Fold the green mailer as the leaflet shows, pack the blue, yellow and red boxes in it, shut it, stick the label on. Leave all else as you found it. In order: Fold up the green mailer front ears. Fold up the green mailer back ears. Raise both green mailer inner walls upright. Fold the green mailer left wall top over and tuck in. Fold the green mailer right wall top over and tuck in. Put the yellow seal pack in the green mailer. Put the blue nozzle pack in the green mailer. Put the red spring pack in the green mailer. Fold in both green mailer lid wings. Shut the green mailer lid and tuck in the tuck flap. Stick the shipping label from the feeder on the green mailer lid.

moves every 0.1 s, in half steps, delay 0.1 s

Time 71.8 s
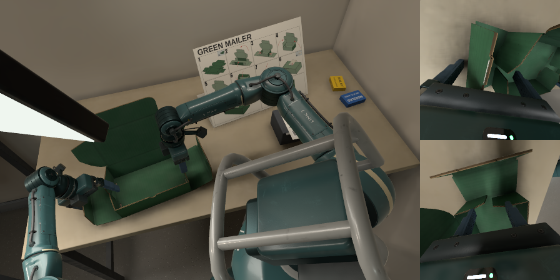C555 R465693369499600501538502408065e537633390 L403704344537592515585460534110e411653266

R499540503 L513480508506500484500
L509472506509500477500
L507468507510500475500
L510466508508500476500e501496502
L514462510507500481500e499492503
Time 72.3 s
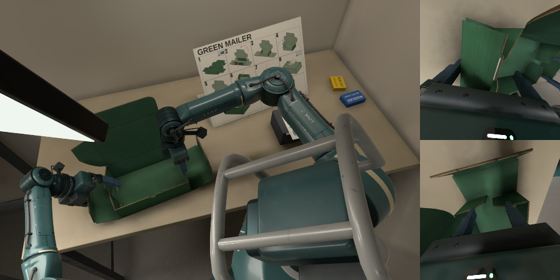C555 R464693369499600502538502408065e537633390 L407698345550584521578446531110e411654266

L518460512503500491500e498484501
R501540502495500496500 L519460511e497482502
R501540502 L526468514
L533478517499500498485
L533490517
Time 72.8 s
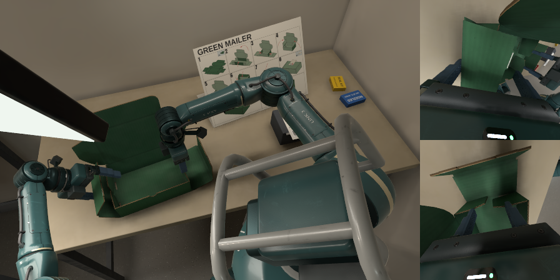C555 R465693369499600502538502407064e537633390 L412688347556579523574439529110e411651266

L527500516502500499474
L509508511509500503500
L492512505518500505477
L482514502522500507500
L485516503521500510486
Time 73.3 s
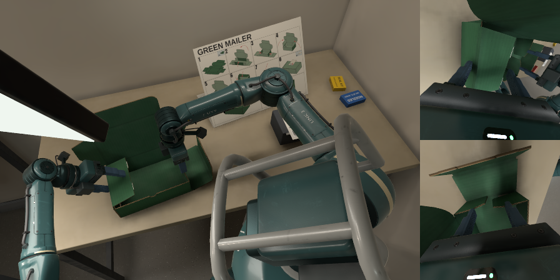C555 R464693369499600501538502407064e537633390 L417687350555579528575439525072e411652264

L487514506518498517500
L491514508512496523496
L492514510508492531500
L495516510504492536500
L496516512505490537500
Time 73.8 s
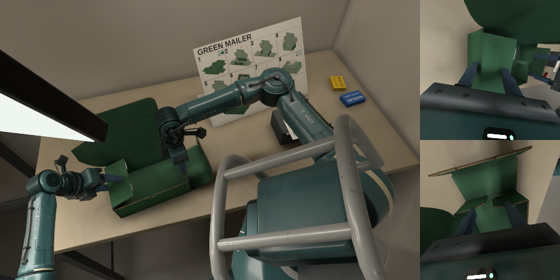C555 R464693368499600501538502407064e536633390 L414690350539582541585450519054e410653255

L494516513505488537496
L493514512504486536500
L494514513504486536497e500486496
L493516514504484536500e499486503
L492518513503484534493
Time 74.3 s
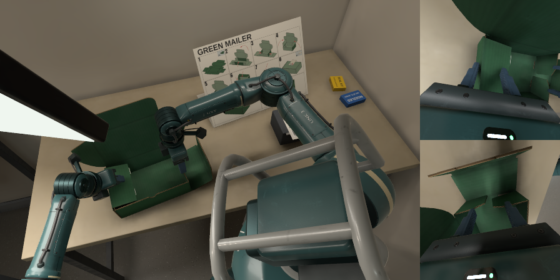C555 R464693368499600501538502407064e536633390 L414693352505588548594480527047e409650252

L489524509503486527500
L490528507503490519485
L488536503500494512500
L488540500499498503483
L488546500
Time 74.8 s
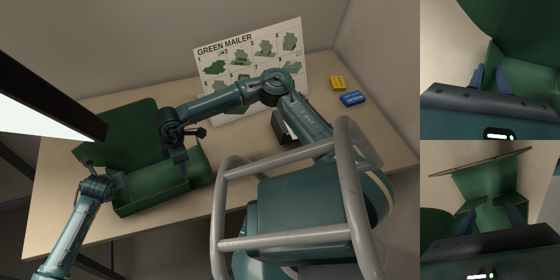C555 R464693368499600501538502407064e537634390 L411698354479584550593501538026e409650252

L490554499
L492560498494500499496
L494558499
L496552500
L496544500496500498492
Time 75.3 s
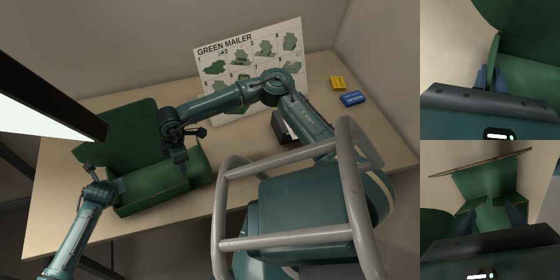C555 R464693368498600501538501407064e537634390 L410705353479584551593501537016e409653252

L493540500
L496542500
L496546500
L496548500
L496550500496500498497
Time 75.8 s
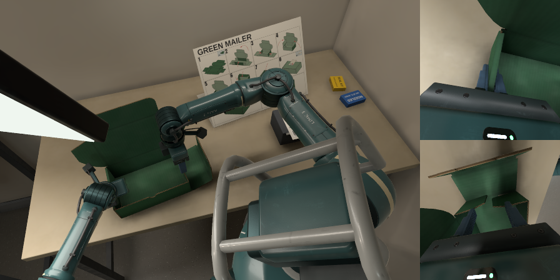C555 R464693369498600501538502407064e537634390 L409706353480584550593501537009e409654252

L497552499
L497554499
L497554499496500498505
L497552499
hold
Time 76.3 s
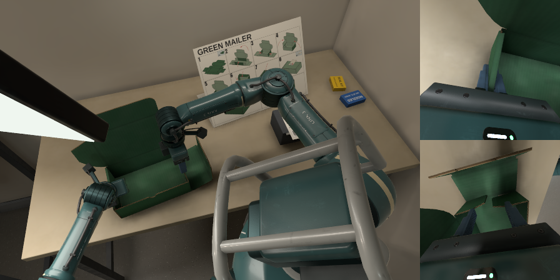C555 R464693369498600501538501407064e537634390 L409706353480584550593500537012e409654252

hold
hold
hold
hold
R503526508498496497500 L492530503
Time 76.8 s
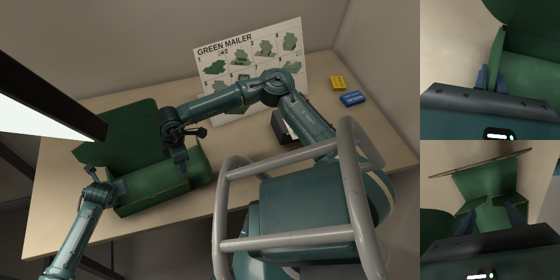C555 R464693369498600501538501407064e537634390 L409707353481586548593500537013e410654252

R505512511 L492522503
R505498516498496497500 L493520504e500500493
R506480513499496498506
R517448494501486502500
R529430479503474508506
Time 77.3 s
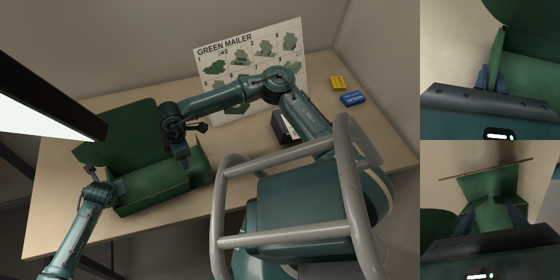C555 R466690370500600500541500409071e538633391 L409707353481585548593500537013e409653252

R528442484504466509500
R521470499504464509504 L496522500
R515488505503464508500
R515492509503466508503
R515494509504466509500
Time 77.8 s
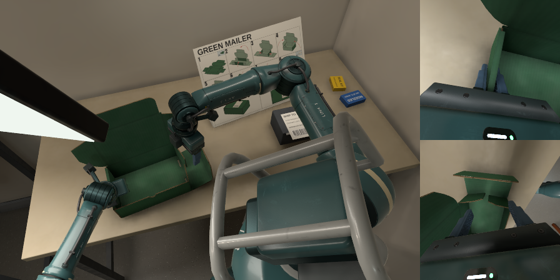C555 R473679368490600502567508426081e547627394 L409707353481585549593500537013e409653252

R515494509504464509504
R515494509504464509500e535500510
R517496511504464509503
R514498510504464509500
R511498510503466508504
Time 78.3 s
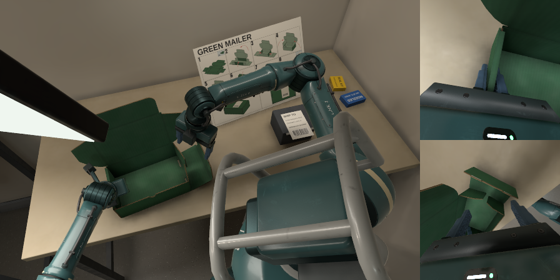C555 R477677370480598501586518452088e557628397 L409707353481585549593500537013e409653252

R511500510503466508500
R510502508504464509503
R508506509504464509500
R507508510504466509500
R503512512504466509500
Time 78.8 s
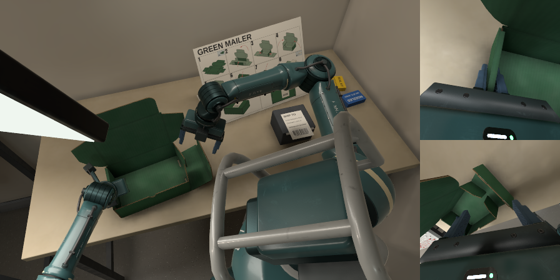C555 R480677372472596497595527482095e565632399 L409707353481585549593500537013e409653252

R503514512504464509505
R500518512504464509500
R498520511503464508500
R497522509504464509500
R497522509504464509505
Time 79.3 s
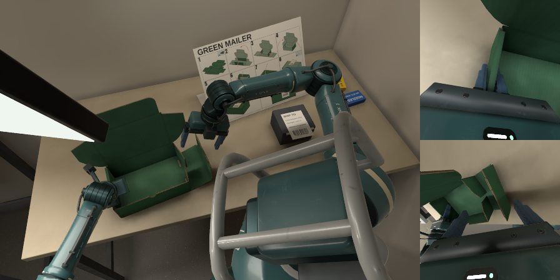C555 R481680375466594490593535514100e571638400 L409707353481585549593500537013e409653252

R495526508504466509500
R490532507503470508505e506518501
R481558500500482504500e491524501
R473578496e477532501
R478558495500498500500e481524500
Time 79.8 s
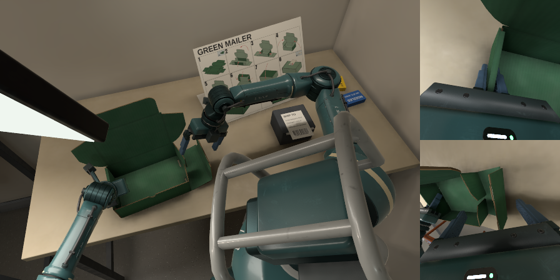C555 R479691376463591483584541537110e573644401 L409707353481585548593500537013e409653252

hold
R498504501
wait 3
R498500501
R500500500
hold
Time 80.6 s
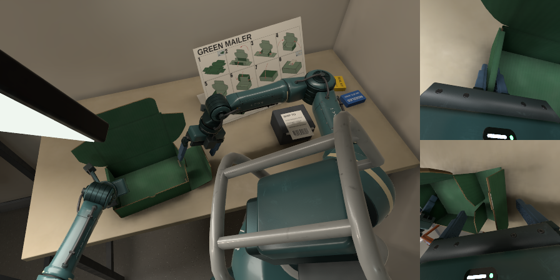C555 R477696375463591484583541537110e571647401 L409707353481585548593500537013e409653252

hold
hold
R490524495500504500500
R482544488500506500500
R480550484500506500500
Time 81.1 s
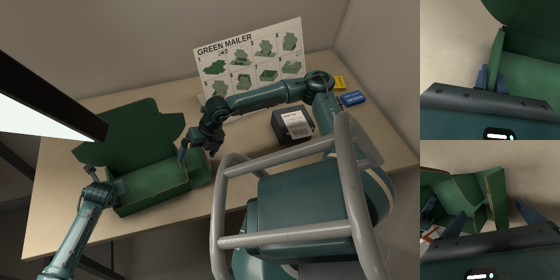C555 R476699374462591484584541536110e571647401 L409707353481585548593500537013e409653252

R481540489
R478522493
R477506494
R477490494495500508500
R485478495494500516500
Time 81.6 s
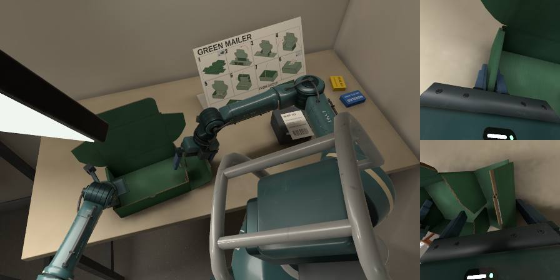C555 R471705371462591485585541534110e565651400 L409707353481585548593500537013e409653252

R489468498491500523500
R488464496489500524500
R485464495491500523500
R482462495493500519500
R478460493
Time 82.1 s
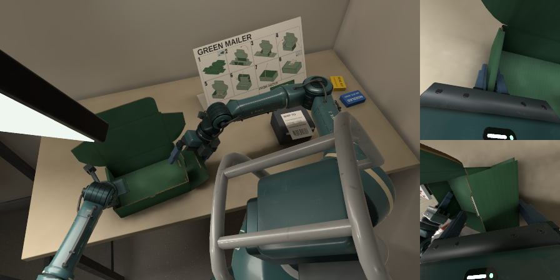C555 R468696370445581479575559530110e571652401 L409707353481585548593500537013e409653252

R476460492
R468468487e466478498
R462476486498500501485e463480498
R462488486e463490495 Le501514497
R469498489500500500474
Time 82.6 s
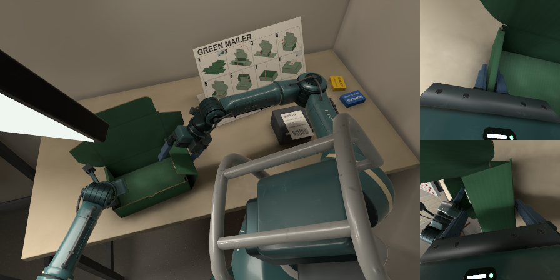C555 R461687367443579478573562529101e565649401 L409707353481585549593500537013e409653252

R484504498509500503500
R500512507517500508478
R508514512521500510500
R507514510523500509487
R504514509524502501500
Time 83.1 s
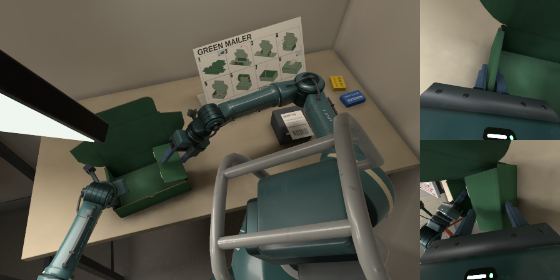C555 R460689368439578487570561537062e563648400 L409707353481585549593500537013e409653252

R501512509526506493496
R497514509530508483500
R494514509529508479500
R493514512530510476500
R495514510530514476495
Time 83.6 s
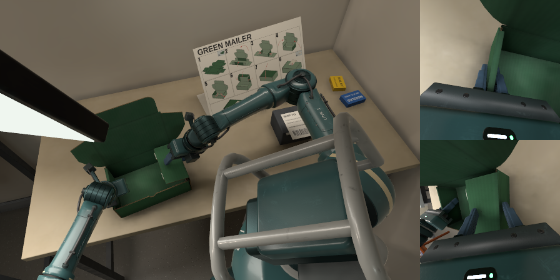C555 R460692370448585510578542547055e556643399 L409707353481585548593500537013e409653252

R495514510530514476500
R495512510528514477500
R494514513528516477500
R496516512526516478491
R498522511522514483500
